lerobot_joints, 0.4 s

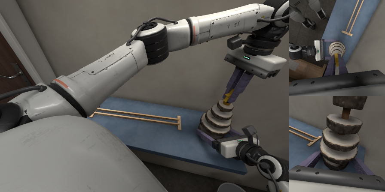R joints 34 5 -41 79 -133 48 -26, 583 118 21, 44 72 -53, 86 -52 0, 109. L joints 99 14 -83 55 -88 103 -160, 582 117 224, 0 0 -100, 37 93 0, 12. Torso joints 387. Base. Head 49 40. Camera 125 64 515, 51 58 -64, 75 -66 0
{"right_j1.pos": 34.2, "right_j2.pos": 4.5, "right_j3.pos": -41.0, "right_j4.pos": 78.5, "right_j5.pos": -132.8, "right_j6.pos": 47.8, "right_j7.pos": -25.6, "right_grip.pos": 85, "left_j1.pos": 99.5, "left_j2.pos": 14.0, "left_j3.pos": -82.8, "left_j4.pos": 54.7, "left_j5.pos": -87.6, "left_j6.pos": 103.0, "left_j7.pos": -160.0, "left_grip.pos": 9, "t1.pos": 386.5, "forward.pos": 0.0, "left.pos": 0.0, "turn_left.pos": 0.0, "pan.pos": 48.8, "tilt.pos": 40.0}

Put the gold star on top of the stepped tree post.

{"right_j1.pos": 34.2, "right_j2.pos": 4.5, "right_j3.pos": -41.0, "right_j4.pos": 78.6, "right_j5.pos": -132.9, "right_j6.pos": 47.9, "right_j7.pos": -25.6, "right_grip.pos": 78, "left_j1.pos": 99.4, "left_j2.pos": 13.9, "left_j3.pos": -82.9, "left_j4.pos": 54.5, "left_j5.pos": -87.9, "left_j6.pos": 102.8, "left_j7.pos": -165.2, "left_grip.pos": 0, "t1.pos": 386.4, "forward.pos": -0.1, "left.pos": 0.0, "turn_left.pos": 0.0, "pan.pos": 48.7, "tilt.pos": 40.0}
